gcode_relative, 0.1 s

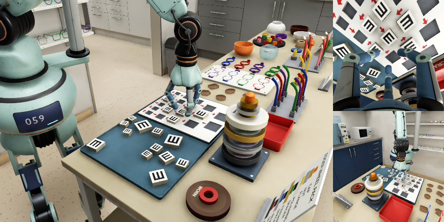R 354 388 61, -1 0 -100, 81 59 -1, 46, tips 0 -31 146, 27 16 146, -27 15 146. Base. Camera 905 -59 485, -70 48 -52, 57 82 -2

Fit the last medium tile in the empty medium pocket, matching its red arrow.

G91 G1 X16.8 Y-22.3 Z-0.1 A0.1 B0.0 C2.2 S46.3
